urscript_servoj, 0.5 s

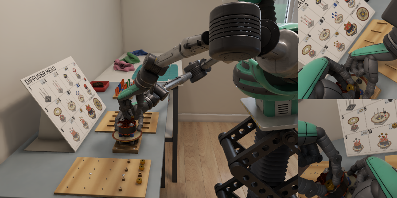R joints 54 34 -71 102 24 -27 103, 526 91 879, 2 86 -50, 100 -2 2, 46, tips 18 5 125, 14 89 126, 6 44 74, -10 40 66, -21 39 59. L joints 127 45 -127 117 71 -43 57, 503 98 930, -2 1 -100, -91 41 2, 8, tips 15 -36 124, 23 -60 125, 6 -58 124, -10 -43 56, -22 -41 51. Torso joints 233. Base. Camera 375 927 1296, 8 -94 -34, -100 -8 -2
servoj([0.9473, 0.5931, -1.2317, 1.7855, 0.4208, -0.4731, 1.7951]) # right
rq_move(134) # right
set_thumb([0.018, 0.005, 0.125]) # right
set_index([0.014, 0.089, 0.126]) # right
set_middle([0.006, 0.044, 0.074]) # right
set_ring([-0.010, 0.040, 0.066]) # right
set_little([-0.021, 0.039, 0.059]) # right
servoj([2.2221, 0.7878, -2.2118, 2.0396, 1.2335, -0.7579, 0.9918]) # left
rq_move(235) # left
set_thumb([0.015, -0.036, 0.124]) # left
set_index([0.023, -0.060, 0.125]) # left
set_middle([0.006, -0.058, 0.124]) # left
set_ring([-0.010, -0.043, 0.056]) # left
set_little([-0.022, -0.041, 0.051]) # left
set_torso([0.233])
set_base([0.000, 0.000, 0.0000])

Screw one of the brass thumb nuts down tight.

servoj([0.9440, 0.5903, -1.2403, 1.7718, 0.4260, -0.4675, 1.7920]) # right
rq_move(132) # right
set_thumb([0.015, 0.005, 0.124]) # right
set_index([0.013, 0.087, 0.125]) # right
servoj([1.8769, 0.8882, -1.8510, 1.7968, 1.8929, -0.7978, -0.4072]) # left
rq_move(255) # left
set_thumb([0.014, -0.048, 0.120]) # left
set_index([0.022, -0.054, 0.123]) # left
set_middle([0.006, -0.054, 0.123]) # left
set_little([-0.021, -0.041, 0.052]) # left
set_torso([0.235])
